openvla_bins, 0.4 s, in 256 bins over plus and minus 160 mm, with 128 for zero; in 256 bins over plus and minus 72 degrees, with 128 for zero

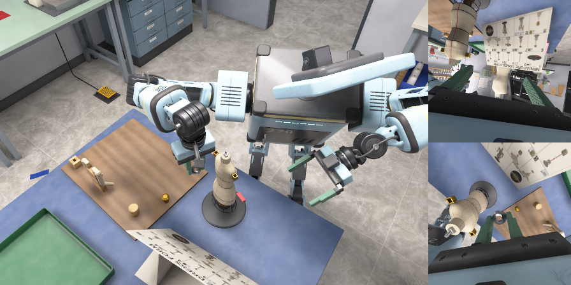R -56 75 941, 0 64 77, -89 35 -29, 30. L 248 119 893, -83 54 16, 35 72 -60, 110. Base. Camera 1092, 0 -65 -76

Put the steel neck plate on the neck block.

159 96 113 128 125 125 55 128 128 128 128 128 128 255 128 128 128
